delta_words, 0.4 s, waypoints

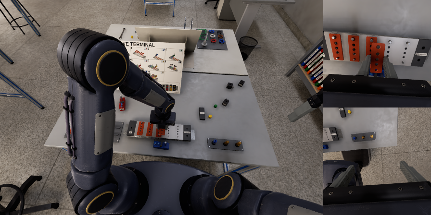R 420 341 186, 0 100 0, 100 0 -10, 110. L 4 658 312, -1 100 0, 99 1 -10, 29. Base. Head 6 57. Camera 736, 0 84 55, 100 0 0

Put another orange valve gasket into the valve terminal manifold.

R right 0 L right 33 down 21 near 1 tipright 1 close 29 B500500500
